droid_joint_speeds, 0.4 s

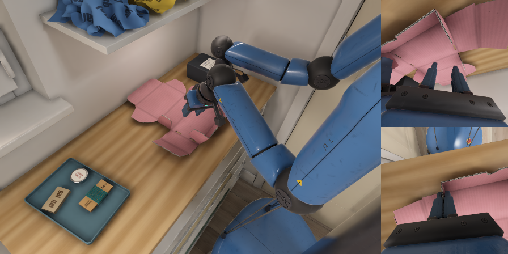R joints -20 21 74 2 -108 9, 480 -64 47, -24 -4 -97, -19 98 1, 7. L joints -16 -4 112 -5 -81 -8, 495 112 102, 46 -5 -89, 37 92 14, 36. Torso joints 738. Base. Camera 93 560 674, 45 -51 -73, -70 -71 6

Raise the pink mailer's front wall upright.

[0.00, 0.00, 0.00, 0.00, 0.00, 0.00, 1.00, -0.25, -0.43, 0.29, 0.29, 0.41, -1.38, 0.61, 0.000, 0.000, 0.000, 0.000]
